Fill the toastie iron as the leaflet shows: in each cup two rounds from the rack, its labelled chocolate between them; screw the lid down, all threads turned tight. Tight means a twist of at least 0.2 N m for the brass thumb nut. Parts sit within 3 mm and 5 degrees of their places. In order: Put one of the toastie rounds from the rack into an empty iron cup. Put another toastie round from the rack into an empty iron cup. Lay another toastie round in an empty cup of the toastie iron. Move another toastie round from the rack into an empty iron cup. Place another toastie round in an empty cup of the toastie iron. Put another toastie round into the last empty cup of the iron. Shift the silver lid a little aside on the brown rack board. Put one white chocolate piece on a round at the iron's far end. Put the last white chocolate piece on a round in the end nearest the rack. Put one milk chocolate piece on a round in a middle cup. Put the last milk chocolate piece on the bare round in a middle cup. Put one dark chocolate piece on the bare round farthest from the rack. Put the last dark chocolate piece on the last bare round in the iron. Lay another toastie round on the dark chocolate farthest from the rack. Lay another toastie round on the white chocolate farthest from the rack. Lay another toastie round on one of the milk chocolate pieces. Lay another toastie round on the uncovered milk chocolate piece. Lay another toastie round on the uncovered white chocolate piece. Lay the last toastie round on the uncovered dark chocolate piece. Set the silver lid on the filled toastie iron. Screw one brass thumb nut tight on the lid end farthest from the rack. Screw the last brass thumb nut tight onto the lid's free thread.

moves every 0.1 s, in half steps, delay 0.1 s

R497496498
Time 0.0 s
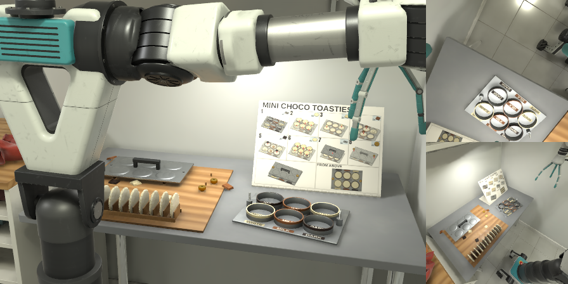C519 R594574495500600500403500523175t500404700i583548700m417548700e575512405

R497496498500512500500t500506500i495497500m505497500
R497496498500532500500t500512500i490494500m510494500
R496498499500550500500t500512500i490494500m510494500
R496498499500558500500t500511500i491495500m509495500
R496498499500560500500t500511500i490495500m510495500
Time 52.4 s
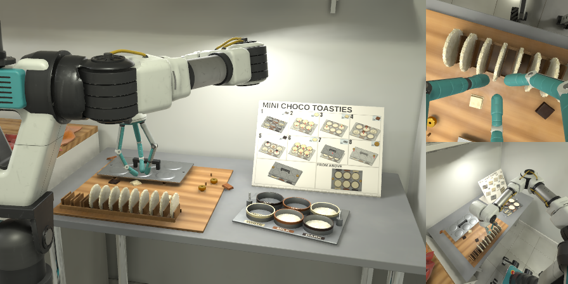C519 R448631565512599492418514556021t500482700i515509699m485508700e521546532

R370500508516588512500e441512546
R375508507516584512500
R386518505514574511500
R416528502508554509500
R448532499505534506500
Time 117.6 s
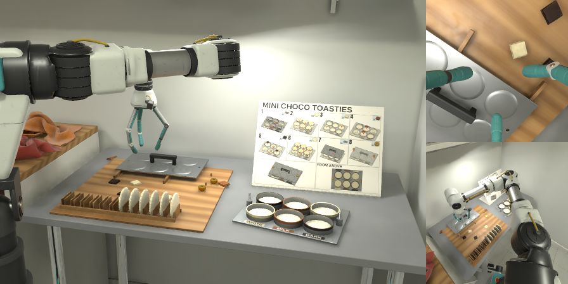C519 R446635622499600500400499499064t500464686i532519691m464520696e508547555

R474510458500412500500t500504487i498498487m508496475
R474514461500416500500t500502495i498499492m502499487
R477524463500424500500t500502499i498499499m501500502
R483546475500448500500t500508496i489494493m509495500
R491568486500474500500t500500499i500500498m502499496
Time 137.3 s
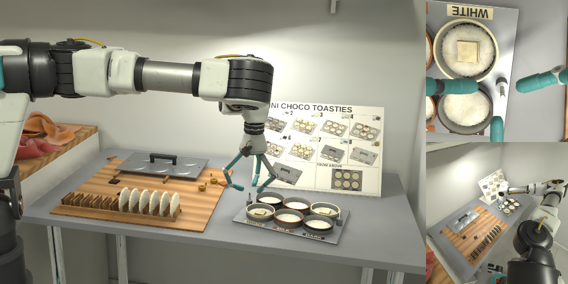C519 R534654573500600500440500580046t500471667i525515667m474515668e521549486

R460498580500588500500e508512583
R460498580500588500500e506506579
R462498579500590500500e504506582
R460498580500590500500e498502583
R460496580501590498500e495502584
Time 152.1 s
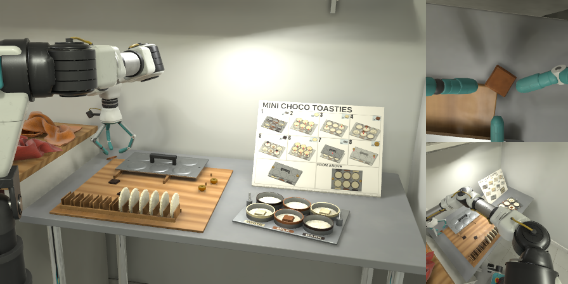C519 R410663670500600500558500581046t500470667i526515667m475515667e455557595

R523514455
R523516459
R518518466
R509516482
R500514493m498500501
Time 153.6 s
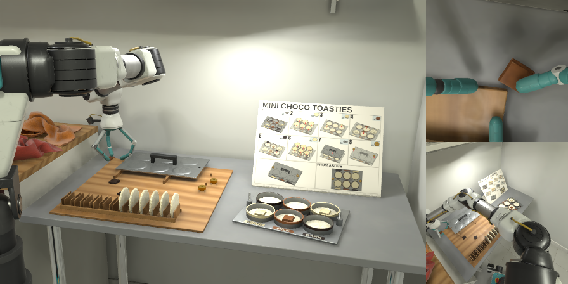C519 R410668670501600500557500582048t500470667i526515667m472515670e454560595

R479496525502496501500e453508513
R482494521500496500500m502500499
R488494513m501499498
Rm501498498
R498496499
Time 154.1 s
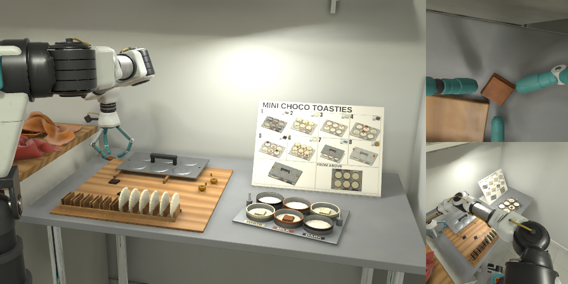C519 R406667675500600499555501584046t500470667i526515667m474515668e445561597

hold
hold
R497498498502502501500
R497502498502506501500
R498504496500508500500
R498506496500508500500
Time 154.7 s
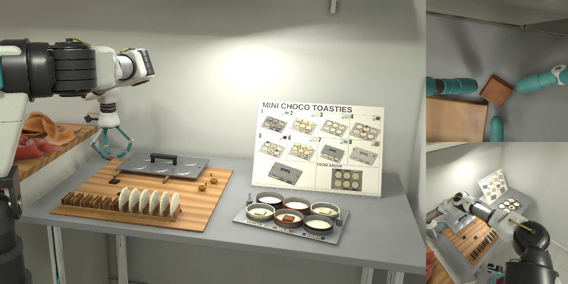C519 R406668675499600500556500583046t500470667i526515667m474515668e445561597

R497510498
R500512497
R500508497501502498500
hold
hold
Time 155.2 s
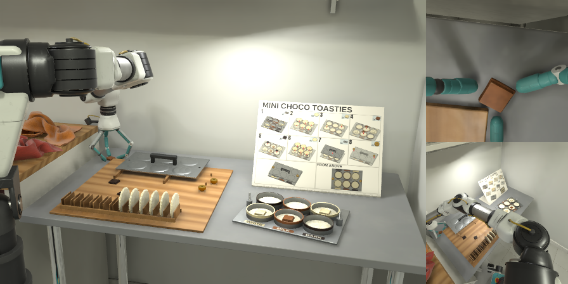C519 R406670675500600500559500581046t500471667i526515667m474515668e444563597

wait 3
Rt500505500i496498500m505497499
hold
Ri496498500
Rt500504500i496498500m504498500
R500498497t500504500i496498500m504498500
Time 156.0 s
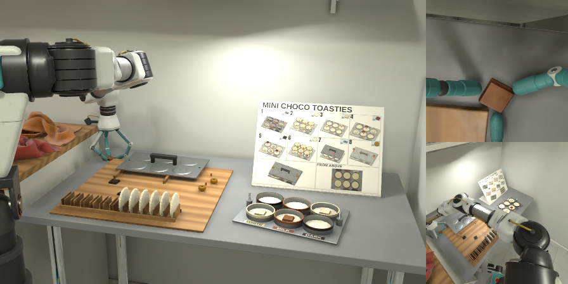C519 R406670675500600500559500581036t500476667i522513667m479512667e444563597

Rt500501500i499499500m501500500
Rt500501499i496498498m504499498
Rt500503498i494497497m506497497
hold
Rt500502499
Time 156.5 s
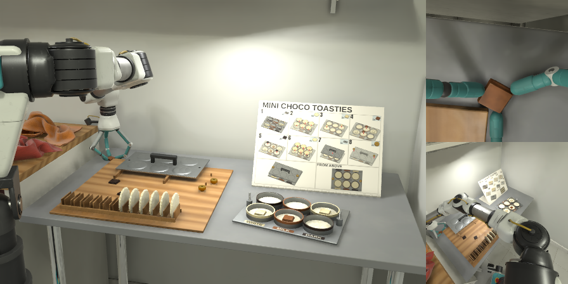C519 R406671675500600500559500581031t500479666i521511667m480510667e444563597

hold
Rm506498497
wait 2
R500490497
R500482497
R500466497
R502452494m506499497
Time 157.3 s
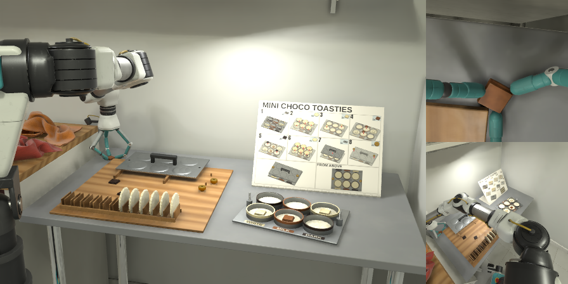C519 R406669675500600500559500581031t500479666i521511667m480510667e445562597

R518432483
R540422470500498500500e571450488
R570430452m506499498e602450473
R594448437499496502500e616456461
R609468427499496502500e627472447
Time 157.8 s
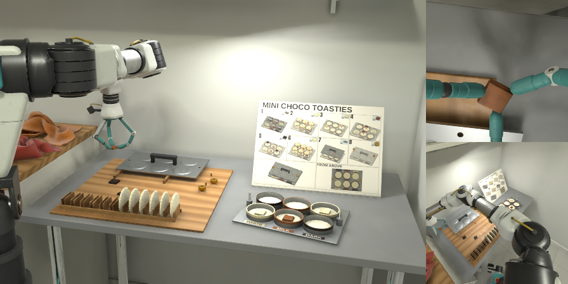C519 R414656670500600501559499581031t500479666i521511667m480511667e463552593

R615478426499494502500e622482439
R614482423e613488435
R613482425498496499500i493498497
R613482425498496499500
R614484423498496499500
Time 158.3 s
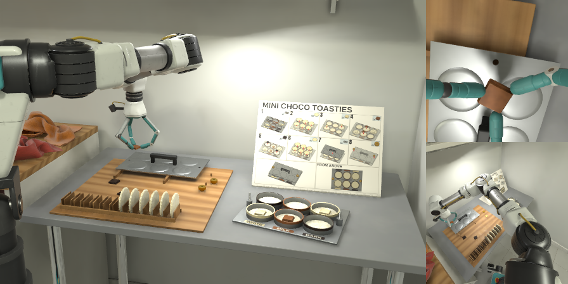C519 R439651654499600501556500583031t500479666i521511667m480511667e489548578

R616486424498496499500
R613486425498496499500t500501500
R613488425500494500500
R613490425
R616494424500496500500
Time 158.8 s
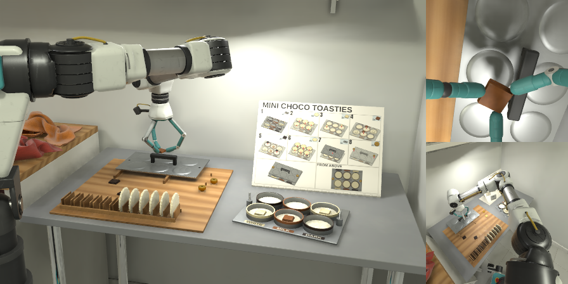C519 R464649637499600501553500585031t500479666i521511667m480511667e507548557

R616496424498496499500i493499497
R613496425498496499500
R613496425498496499500
R613496425498496499500
R616498424498494499500e530506403
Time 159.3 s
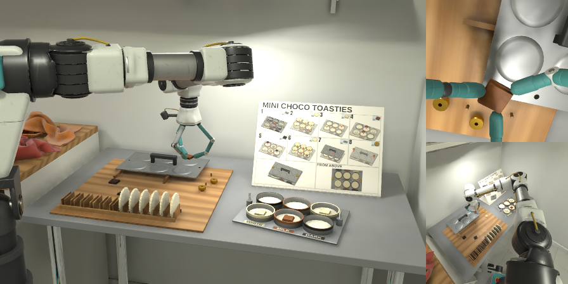C519 R489649621499600500550500587032t500479666i521511667m480511667e518549534

R616498424e522512407
R616498424500496500500m507499497
R613496425500496500500
R614496423498496499500i493498497
R613496425500496497500
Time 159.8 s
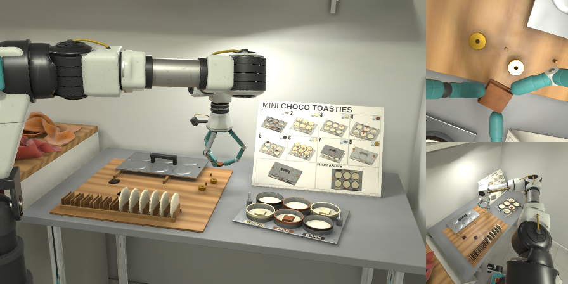C519 R515649605499600500547500588032t500479666i521511667m480511667e522551514

R615498426500496497500
R616498424500496500500e504508438
R616496424500496500500e501510446
R613496425500496500500e500510453
R613498425500494497500e499506462
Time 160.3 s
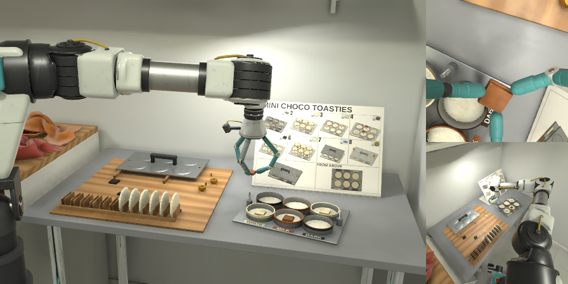C519 R540649589499600500544500590032t500479666i521511667m480511667e523552499

R613502425e499504472
R612508426500496497500e499502484
R598530435500496500500e501506498
R579552447
R551560465
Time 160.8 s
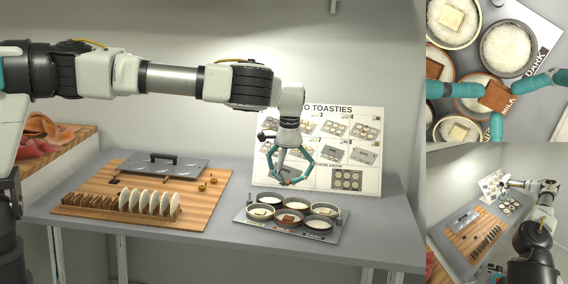C519 R562651575500600500541500591032t500479666i521511667m480511667e522553494

R526552482
R508532493
hold
hold
hold
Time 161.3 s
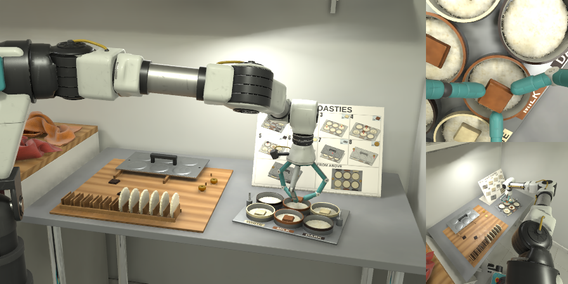C519 R570661570500600500541500591032t500479666i521511667m480511667e522554497

hold
hold
R494498498
R493498500
hold
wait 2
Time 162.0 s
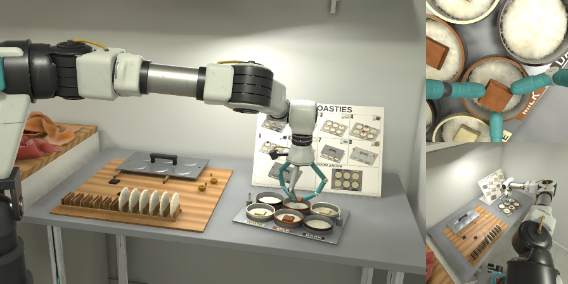C519 R569661571500600500541500591032t500479666i521511667m480511667e522554497

R498504499t500499500i494499497
R498510499500498500500t500499501i495499498m505500498
R498514499t500498501i496500498m504500499
R497512500i497500499m503500499
Rt500500499i499500500m501500500
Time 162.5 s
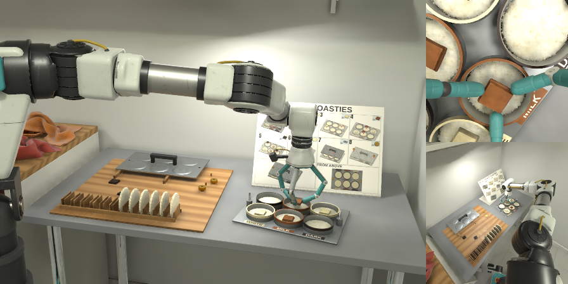C519 R569663571500600500540500592033t500478667i521511667m480511667e522554498

R497502498i501500500m499500500
Rt500500499i501501500m499501500
Rt500498500i502501500m498501500
Rt500497501i501501500m498501500
Rm499501500
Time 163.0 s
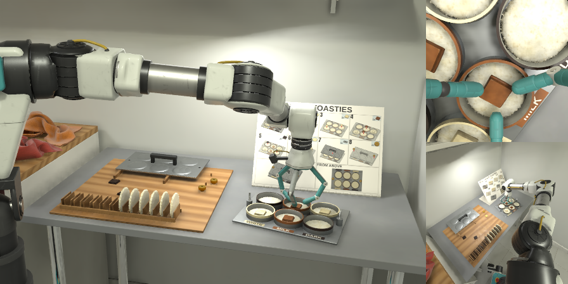C519 R569664571500600500540500592036t500477666i522512667m479512667e522554499

Rt500498501
Rm500501500
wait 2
R493480500
R482462504e499502492
R453450513e499498482
R421446523e500496480
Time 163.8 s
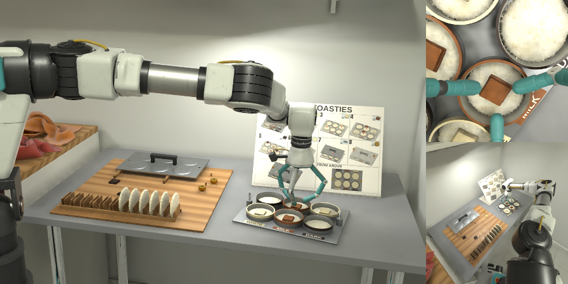C519 R568661571500600500540500592038t500474667i522513667m478513667e522554496

R396446533e499494482
R385448537
R380450538
R380454538
R377458538e502498511
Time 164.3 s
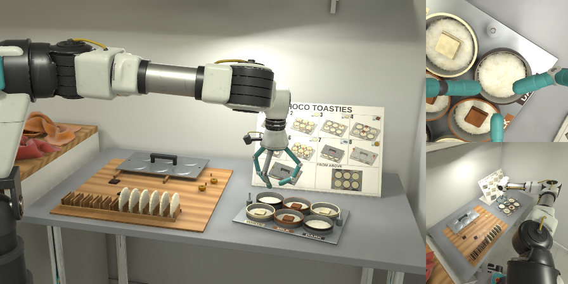C519 R545650579500600500540500592038t500474667i522513667m478513667e522551492

R377464538e502502524
R376472540e503506532
R376480540
R379488539
R387492535
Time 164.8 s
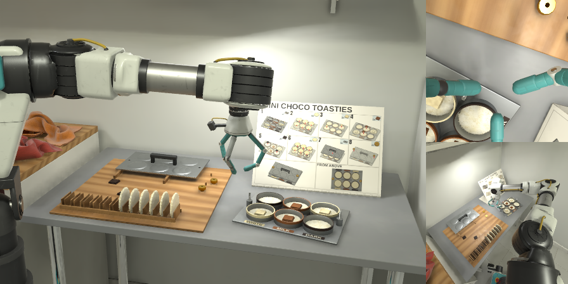C519 R519644588500600500540500592038t500474667i522513667m478513667e523551498

R408496527
R434496518
R463498510502500501500
hold
hold
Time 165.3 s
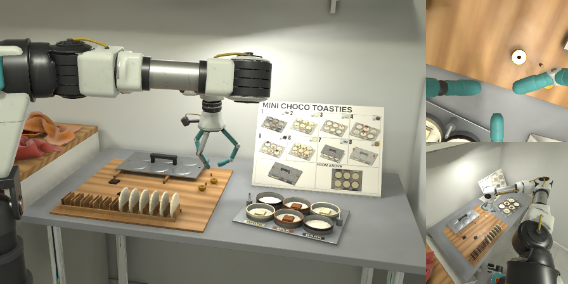C519 R503644593500600500540500592038t500474667i522513667m478513667e523550505

hold
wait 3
R501496496
hold
hold
hold
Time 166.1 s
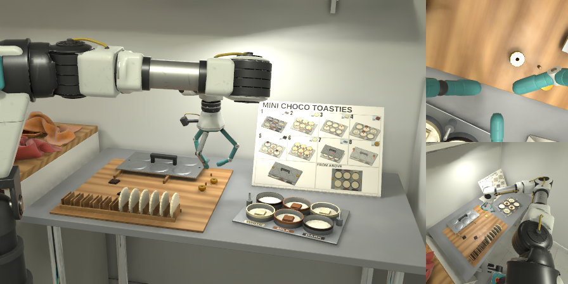C519 R503644593500600500540500592038t500474667i522513667m478513667e523550505

R498498499
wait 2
R496498502
R491498506 B498499498
R487498510500498500500 B496499496
R484496515 B494498495
R481496523500496500500 B493498494
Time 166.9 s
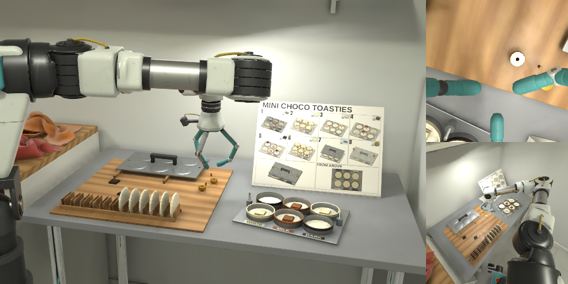C519 R504644593500600500540500592038t500474667i522513667m478513667e524550504

R475496531e494506538 B492498493
R472498534500496500500 B491497492
R464496538500496500500 B490497491
R463496543500494500500 B488496490
R460496547 B487496489
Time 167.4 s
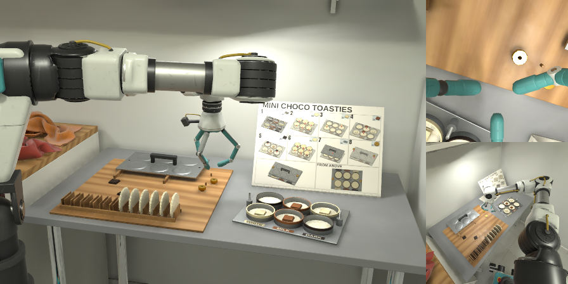C519 R504644592500600500540500592038t500474667i522513667m478513667e527551505

R457496551501494498500 B486496488
R455498554503494500500 B486496487
R451498556502492501500 B485496487
R450498557500494500500 B485495487
R449496559500494500500 B485495486
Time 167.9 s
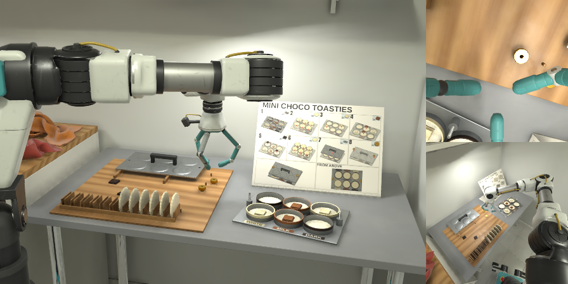C519 R504644592500600500540500592038t500474667i522513667m478513667e530549505

R449496562500494500500 B484495486
R450496560502492501500 B484495486
R449496559503492500500e479490572 B484495486
R450498557501492498500 B485496486
R452496559500494500500 B485496487
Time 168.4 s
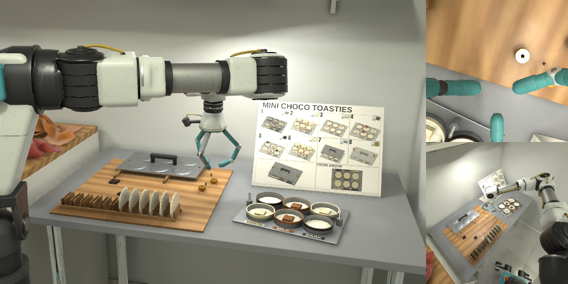C519 R505644591500600500540500592038t500474667i522513667m478513667e532548506

R454496555500494500500 B486496488
R456496552500494500500 B487496488
R459498549 B488496489
R461496546502496501500 B488496490
R465496541502496501500 B489497491
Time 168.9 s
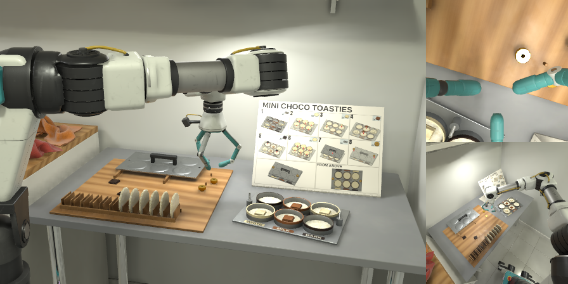C519 R505644591500600500540500591038t500474667i522513667m478513667e532547506

R468496536501494498500 B491497492
R472498531 B492497493
R475498527500496500500 B493498494
R481498519 B495499495
R485496514 B497499496
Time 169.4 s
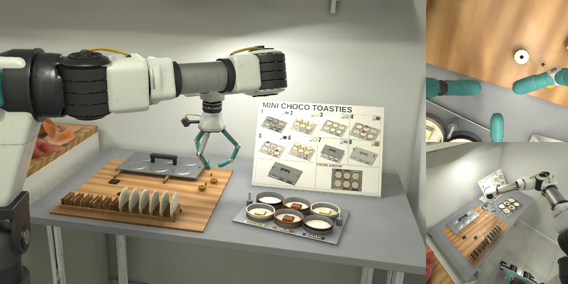C519 R504644592500600500540500592038t500474667i522513667m478513667e531547506

R488496509
hold
hold
hold
R490480497500494500500t500499500i501501500m499501500
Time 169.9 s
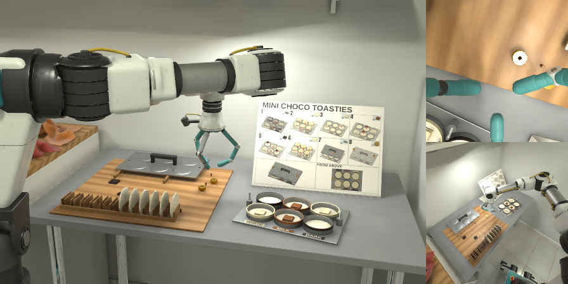C519 R504644592499600500540500592038t500474667i522513667m478513667e531547507

R475464497500486500500t500496500i503502500m497502500
R438462496500466500500
R404476496500448500500
R376494495500432500500
R365506497500424500500e467498551
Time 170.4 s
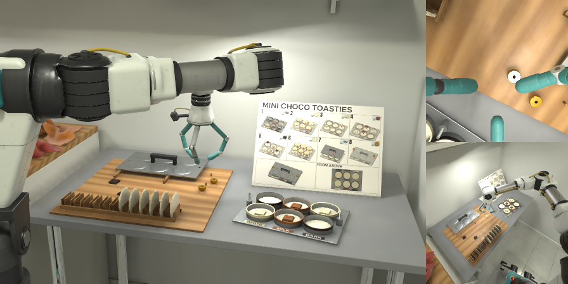C519 R490639592500600500514500599045t500470667i525514667m475515668e528546511

R362516495500422500500e459498559
R362520495500422500500
R362526495500424500500
R365532494502424501500
R366536496502424501500e438516566
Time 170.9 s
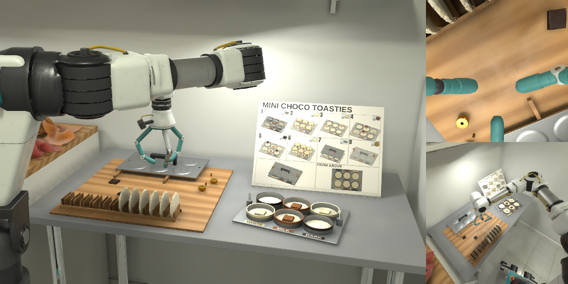C519 R463643592500600499462501592045t500470667i525515667m475515668e520546522

R369538495502426501500
R379548495500432500500
R395558497500442500500
R429560495500460500500
R460550497502478501500
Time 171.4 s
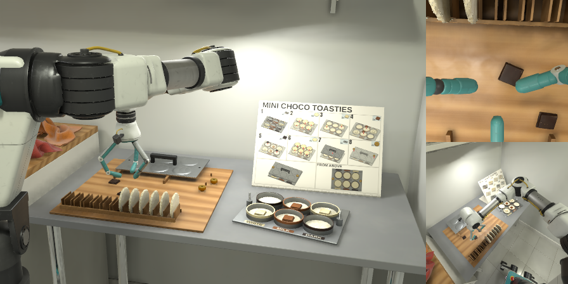C519 R437654592500600499421501562045t500470667i525515667m475515668e506551536

R485532496502490501500
hold
hold
R498498499
hold
R498498499
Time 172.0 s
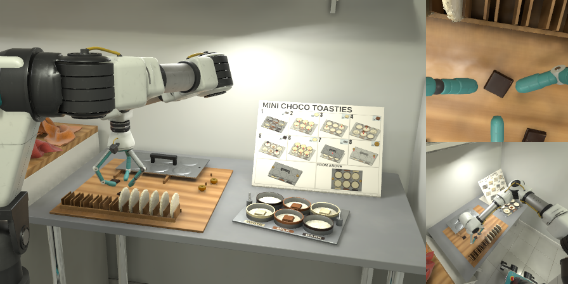C519 R434660592500600500417500556045t500470667i525515667m475515668e502555538

R496508499
R496520499
R496532499500498500500e491512506
R496536499
R496532499
R497526498
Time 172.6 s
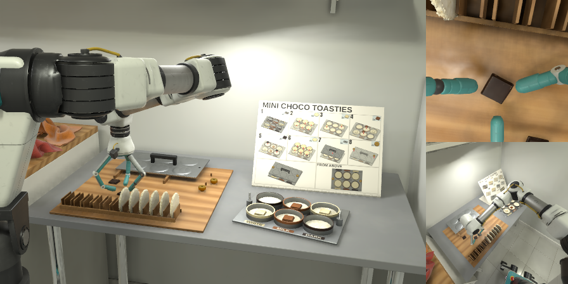C519 R434665592500600500417500555045t500470667i525515667m475515668e500558540

R498516499
hold
hold
Rt500502500i498499500m502498500
Rt500508500i496498500m504497500
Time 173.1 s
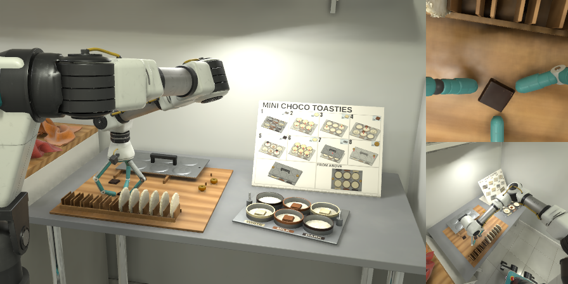C519 R434668592500600500417500555045t500470667i525515667m475515668e500559540

Rt500504500m504497500
Rt500504500i496498500m504498500
Rt500504500i496498500m504498500
Rt500501500i499499500m501500500
Rt500502499i496498498m504498498
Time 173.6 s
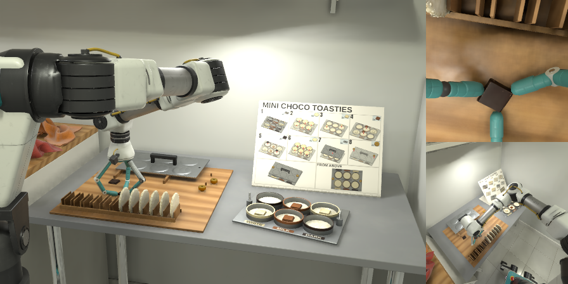C519 R433668592500600500417500555033t500478667i521512668m480511668e500559540

Rt500503498i494497497m506497497
hold
hold
R500492497t500502499
R500484497
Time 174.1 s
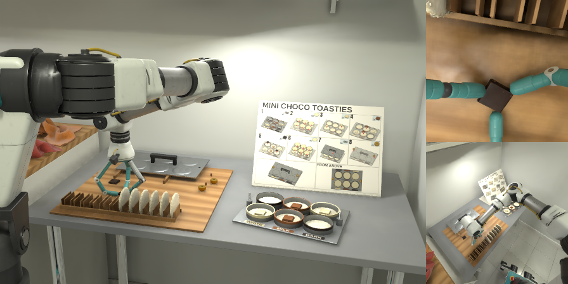C519 R434668592500600500417500555031t500480666i520511667m480510667e500559540

R498468499
R500454497m507498497
R516436492
R536424485500498500500t500501500
R569434474i494499497e566460452
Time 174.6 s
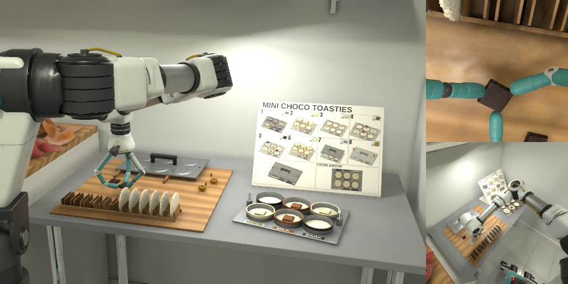C519 R436658591500600500417500555031t500480666i521511667m480511667e504554537

R598452465500496500500
R618476458498496499500
R623488455498496499500
R623496455498496499500
R625498456498496499500
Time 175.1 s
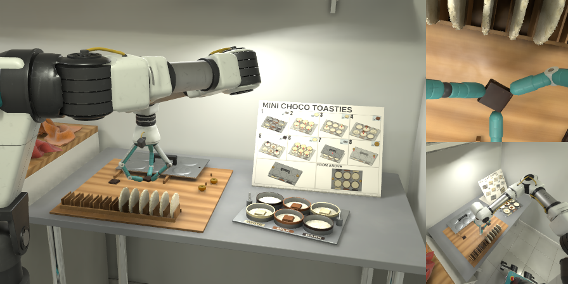C519 R458652584500600500415500553031t500479666i521511667m480511667e518550524

R625498456500496500500e562492409
R625498456500496500500
R623496455500496500500
R625498456500496497500
R625498456500496497500
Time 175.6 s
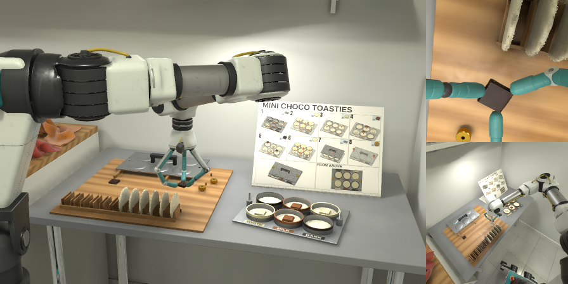C519 R485652574499600500413499550031t500479666i521511667m480511667e532549503

R625498456500496497500
R625496456498496499500
R625496456498496499500i493500498
R624496457500496500500
R623498455501496498500
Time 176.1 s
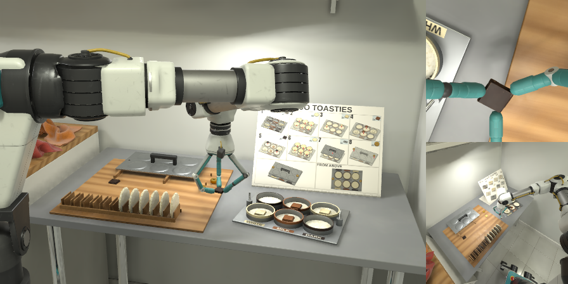C519 R516652564500600499412500547031t500480666i520511667m480511667e540550480

R623498455501496498500m508499497
R623496455500496497500
R624496457501496498500
R625496456500496500500
R625498456500496500500
